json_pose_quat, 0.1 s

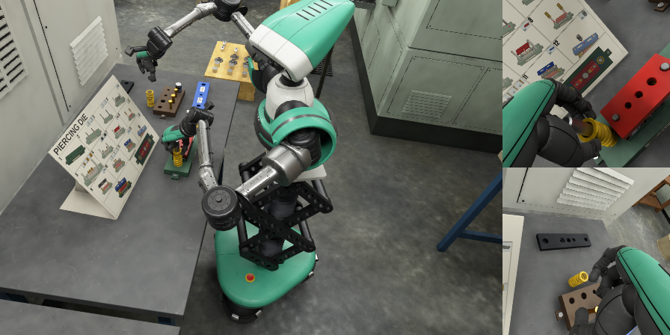R 502 -278 1093, -1 -1 -100, 50 -87 0, 23, tips 17 21 106, 17 73 107, 6 44 74, -10 40 66, -21 39 59. L 396 -18 959, -3 0 -100, -87 49 2, 24, tips 15 -26 124, 24 -64 125, 6 -65 125, -10 -43 56, -22 -41 51. Base. Camera 368 946 1849, -18 -69 -70, -98 14 11
{"right": {"position": [0.502, -0.278, 1.093], "rotation": [0.001, 0.966, 0.259, -0.006], "gripper": 0.023, "thumb": [0.017, 0.021, 0.106], "index": [0.017, 0.073, 0.107], "middle": [0.006, 0.044, 0.074], "ring": [-0.010, 0.040, 0.066], "little": [-0.021, 0.039, 0.059]}, "left": {"position": [0.396, -0.018, 0.959], "rotation": [0.013, 0.505, -0.863, -0.007], "gripper": 0.024, "thumb": [0.015, -0.026, 0.124], "index": [0.024, -0.064, 0.125], "middle": [0.006, -0.065, 0.125], "ring": [-0.010, -0.043, 0.056], "little": [-0.022, -0.041, 0.051]}, "base": [0.000, 0.000, 0.000]}

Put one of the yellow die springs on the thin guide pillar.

{"right": {"position": [0.501, -0.278, 1.093], "ring": [-0.010, 0.040, 0.065]}, "left": {"position": [0.396, -0.019, 0.957], "rotation": [0.002, 0.505, -0.863, -0.009], "gripper": 0.009, "thumb": [0.016, -0.048, 0.117], "index": [0.022, -0.052, 0.122], "middle": [0.006, -0.054, 0.121], "ring": [-0.010, -0.042, 0.056], "little": [-0.021, -0.041, 0.052]}}
